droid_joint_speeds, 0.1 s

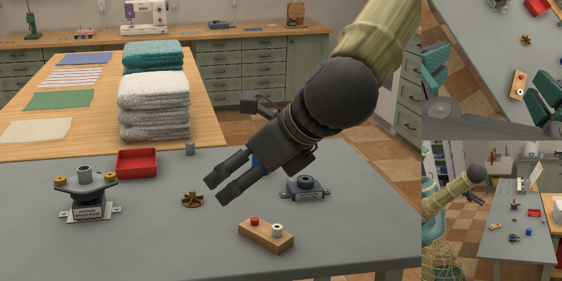R joints 126 14 69 139 58 67 109, 504 144 235, 64 29 -71, 47 -88 6, 112. Torso joints 694. Base. Camera -74 411 563, 86 -33 -39, -37 -93 -3

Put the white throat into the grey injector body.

[-0.15, 0.35, -0.29, -0.13, 0.18, -0.34, -0.40, 0.00, 0.000, 0.000, 0.000, 0.00]
